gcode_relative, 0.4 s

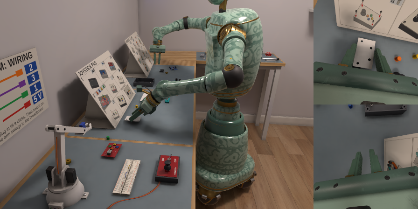R 463 -248 904, 3 38 -92, 100 7 6, 19. L 559 430 830, 72 -10 -69, -14 -99 0, 44. Base. Camera 416 1451 1372, 3 -90 -43, -100 -3 -1

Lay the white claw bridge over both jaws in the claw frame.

T2 G91 G1 X-12.6 Y-74.1 Z37.7 A0.1 B0.2 C-11.0 S33.7
